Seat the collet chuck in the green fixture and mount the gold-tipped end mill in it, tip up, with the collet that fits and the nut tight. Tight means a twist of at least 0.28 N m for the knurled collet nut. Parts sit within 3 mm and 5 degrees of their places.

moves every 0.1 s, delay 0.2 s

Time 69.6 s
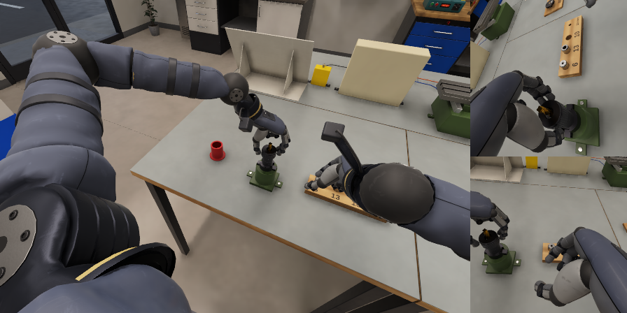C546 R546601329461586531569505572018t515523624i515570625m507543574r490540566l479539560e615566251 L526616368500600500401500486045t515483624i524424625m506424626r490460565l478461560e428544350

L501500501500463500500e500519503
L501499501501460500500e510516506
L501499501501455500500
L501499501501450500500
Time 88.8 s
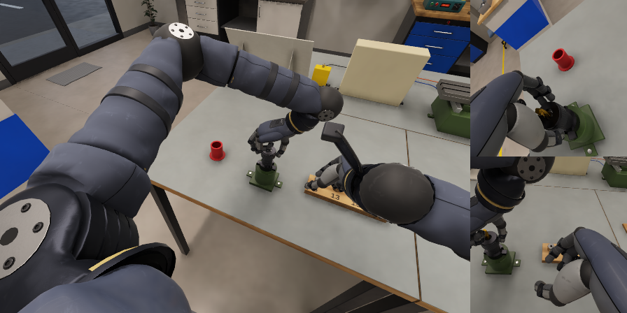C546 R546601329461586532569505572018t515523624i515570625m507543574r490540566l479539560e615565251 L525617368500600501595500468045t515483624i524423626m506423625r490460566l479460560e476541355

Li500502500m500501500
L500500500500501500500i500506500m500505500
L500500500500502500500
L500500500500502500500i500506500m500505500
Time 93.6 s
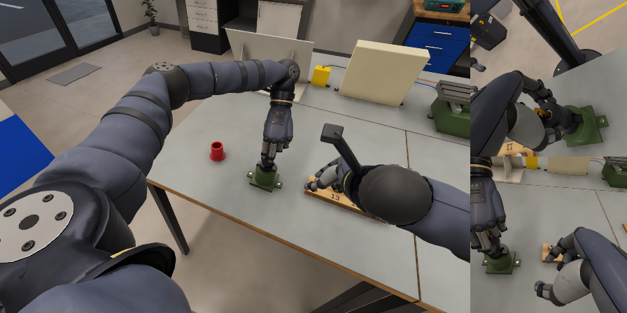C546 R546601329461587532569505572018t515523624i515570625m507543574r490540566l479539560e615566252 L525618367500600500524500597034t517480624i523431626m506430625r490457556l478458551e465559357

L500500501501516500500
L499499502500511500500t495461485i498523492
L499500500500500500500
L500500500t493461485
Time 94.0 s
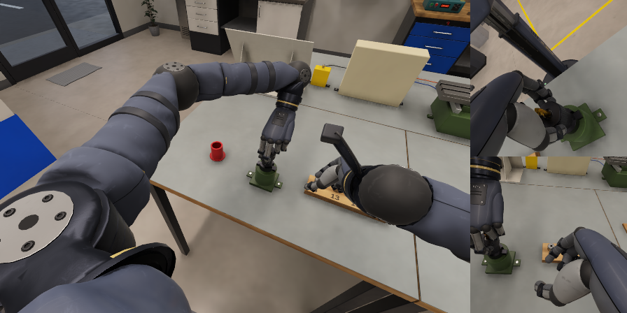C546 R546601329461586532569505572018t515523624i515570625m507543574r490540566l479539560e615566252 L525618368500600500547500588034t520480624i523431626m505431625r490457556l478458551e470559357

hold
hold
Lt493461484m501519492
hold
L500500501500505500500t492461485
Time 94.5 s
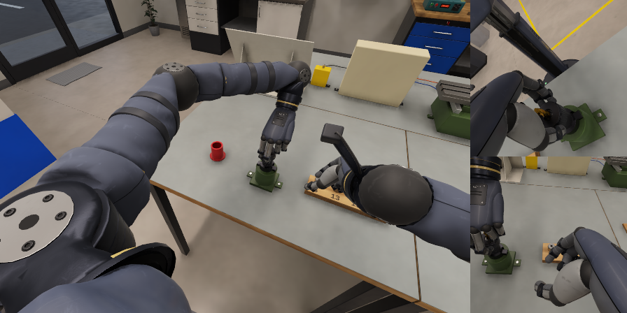C546 R546601329461587532569505572018t515523624i515570625m507543574r490540566l479539560e615566251 L525618367500600500545500590034t519480624i524431626m505431625r490457556l478458551e470559357

L500500501500511500500e506495499
L500500501500515500500e509490499
L500500501500516500500t491460485m499518493
L500500501500513500500
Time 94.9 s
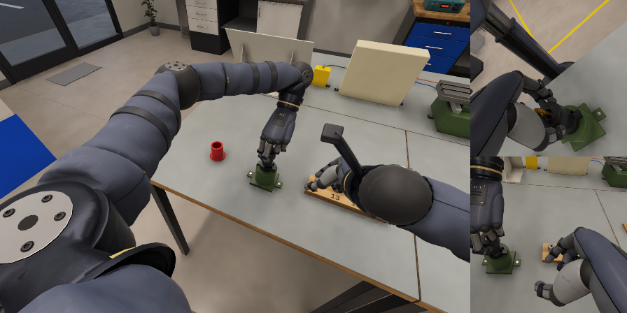C546 R546601329461587532569505572018t515523624i515570625m507543574r490540566l479539560e615566252 L526617367500600500552500585034t519480624i524432626m506431625r490457556l478458551e471559357

Lt490460485
hold
hold
L500500500501507500500e503496500
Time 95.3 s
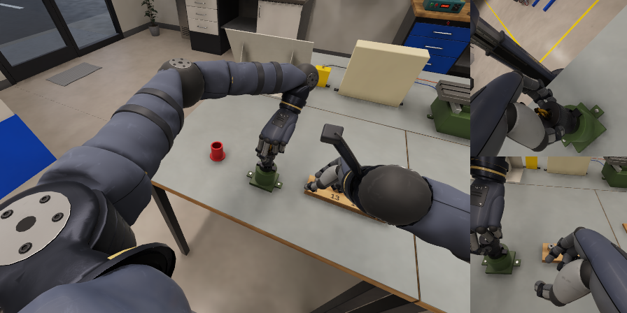C546 R546601329461586532569505572018t515523624i515570625m507543574r490540566l479539560e615566252 L525618367500600500562500578034t517480624i524431626m505431625r490457556l478458551e473557357

Re500501500 L500500500501513500500e506490499
L499500501500516500500e508489499
L499500501500515500500t492460484
L499500501500510501500
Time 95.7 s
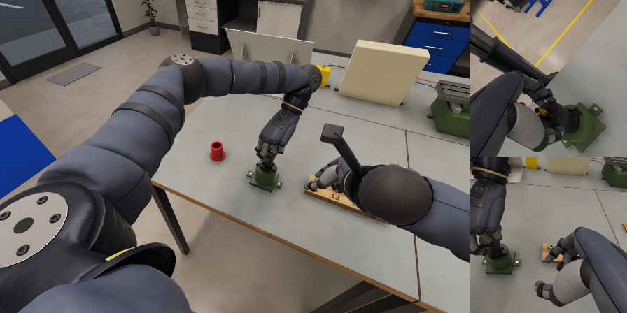C546 R546601329461586532569505572018t515523624i515570625m507543574r490540566l479539560e615566251 L526618367501600500568499573034t516480624i524431626m505432625r490457556l478458551e474555356

hold
L499500501500503500500
hold
L499500500500500500500t491460484
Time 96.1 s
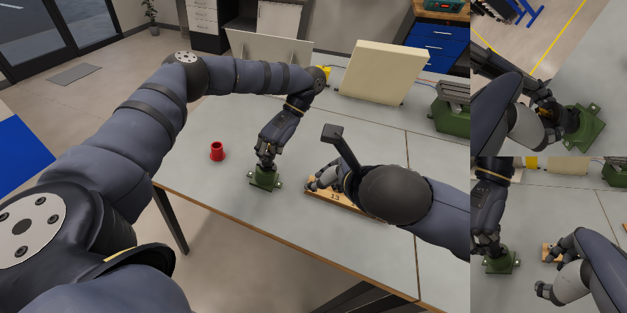C546 R546601329461586532569505572018t515523624i515570625m507543574r490540566l479539560e615566252 L525618367500600500576500565034t516480624i523431626m504432625r490457556l478458551e476554356

hold
hold
hold
L500500500500500500500
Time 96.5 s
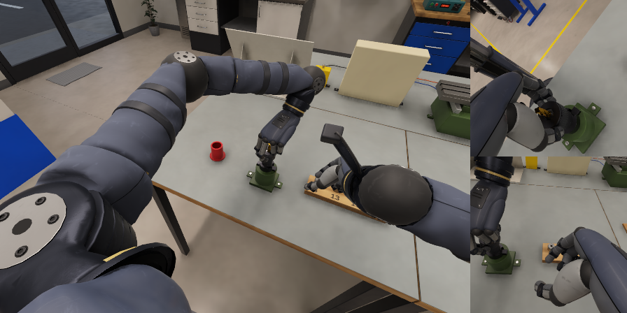C546 R546601329461586532569505572018t515523624i515570625m507543574r490540566l479539560e615566251 L525618367500600500575500566034t516480624i523431626m504432625r490457556l478458551e476554356

hold
hold
hold
L500500500500500500500
hold
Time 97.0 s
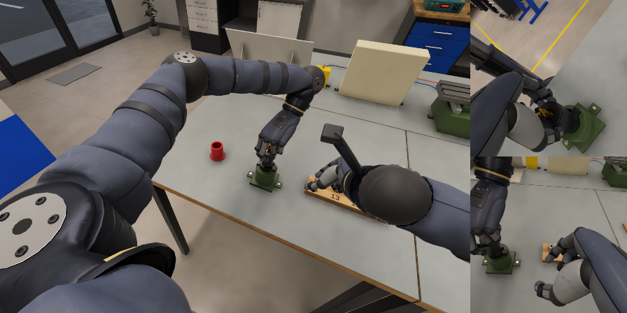C546 R546601329461587532569505572018t515523624i515570625m507543574r490540566l479539560e615566251 L526618367500600500573500568034t515480624i524431626m504432625r490457556l478458551e476554356

hold
hold
hold
L499500500500505500500t495477494i499513496m501511496
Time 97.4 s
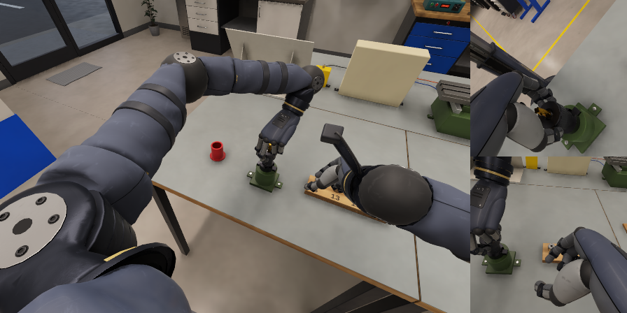C546 R546601329461587532569505572018t515523624i515570625m507543574r490540566l479539560e615566251 L526618367500600500572500569034t515480624i524431626m504432625r490457556l478458551e476554356

L499500501500508500500t499498500i500501500m500501500
Lt500501500i500499500m500499500
Lt498502500i500498500m500497500
L499500501t498503500i500497500m500496500
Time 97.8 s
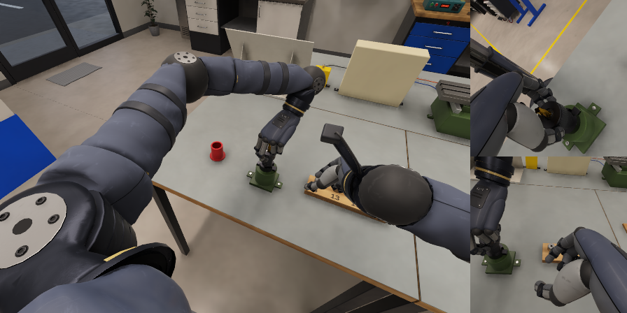C546 R546601329461586532569505572018t515523624i515570625m507543574r490540566l479539560e615566252 L525618367500600500576500565037t517482625i524429626m504431625r490457556l478458551e476554356

Lt499505500i500493500m500493500r500501502l500501501
Lt499503500m501493500l501502503
Lt500501500i500496500m502496500r500502506l501502506
L500497500t500501500i500497500m502496500r500501504l500500504
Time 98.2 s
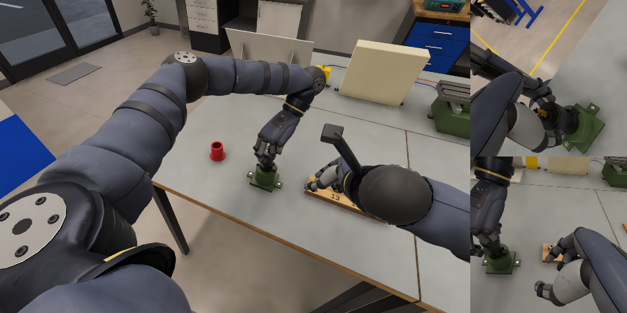C546 R546601329461587532569505572018t515523624i515570625m507543574r490540566l479539560e615566251 L525618367500600500577500564046t515486625i524424626m504425625r490458557l478459552e476554356

L500488500t500509500i500489500m501489500l500500503e501490500
L500478500t500512500i500486500m500486500r500500502l500500502e500481499
L499470499501499499500m500489500e496477499
L496468498503497497500r500500502l500500502
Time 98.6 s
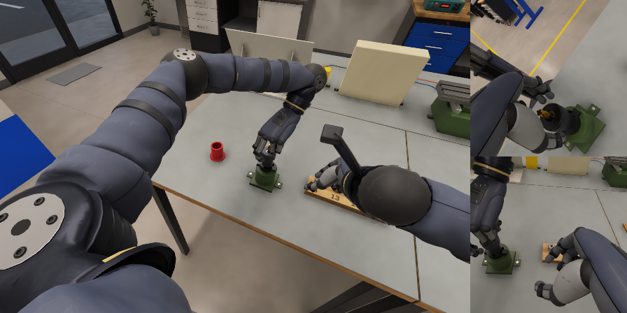C546 R546602329461587531569505572018t515523624i515570625m507543574r490540566l479539560e615566251 L525615367500600500577500564060t515490625i524416626m506416625r490459562l478460556e476553356

L489467495506494494500r500500502
L479470492509492491500r500500502
L470476489510490489500r500500502
L465482487510490489500l501501501e438490495
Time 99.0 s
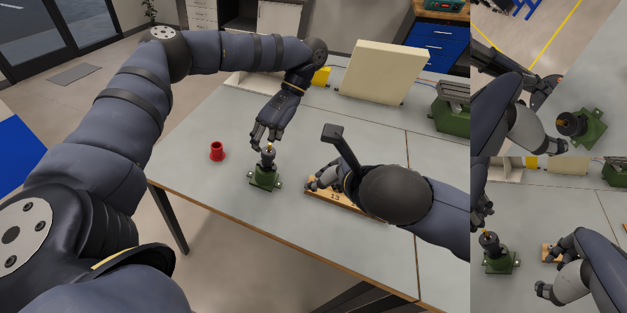C546 R546601329461586532569505572018t515523624i515570625m507543574r490540566l479539560e614566251 L522601366506600507573491568075t515498625i524408626m506408625r490459564l478460559e469543356

L463489485510490489500e436494490
L463494484510490489500
L464500485510490489500
L466504486509491490500
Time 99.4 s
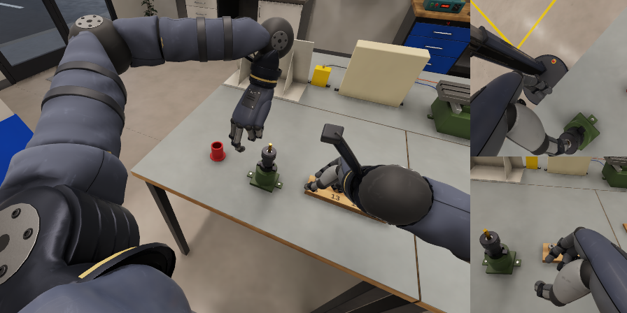C546 R546601329461586532569505572018t515523624i515570625m507543574r490540566l479539560e615566251 L508594361521595525558468574076t515498625i524408626m506408625r490459566l479461560e443539354

L474507489507493493500
L483507493505495495500
L493504497
hold
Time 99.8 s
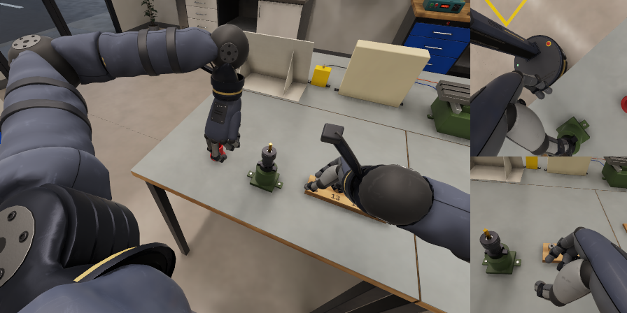C546 R546601329461587532569505572018t515523624i515570625m507543574r490540566l479539560e615566251 L497595357528588538545452575076t515498625i524408626m506408625r490459566l479461560e421544347

hold
hold
hold
hold
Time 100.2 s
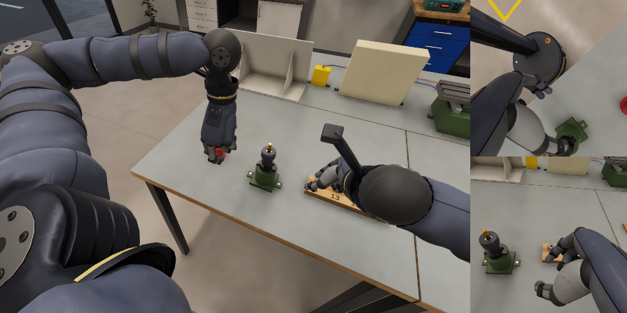C546 R546601329461586532569505572018t515523624i515570625m507543574r490540566l479539560e615566251 L495596356529586541542450575076t515498625i524408626m506408625r490459566l479461560e417545345

hold
hold
hold
hold
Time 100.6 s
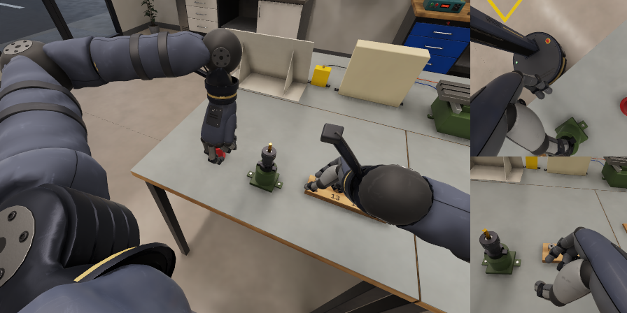C546 R546601329461587532569505572018t515523624i515570625m507543574r490540566l479539560e615566251 L495596356529586541543450575076t515498625i524408626m506408625r490459566l479461560e418545345

hold
hold
hold
hold
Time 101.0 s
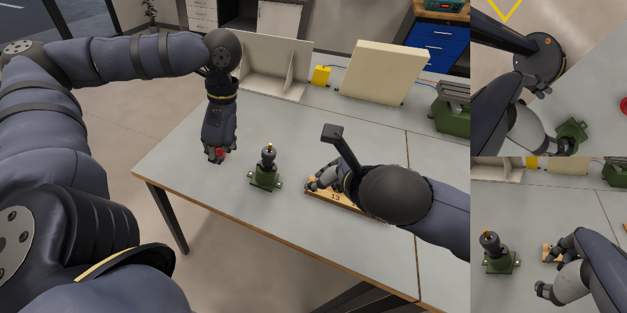C546 R546601329461587532569505572018t515523624i515570625m507543574r490540566l479539560e615566251 L495596356529587541543450575076t515498625i524408626m506408625r490459566l479461560e418545345

done
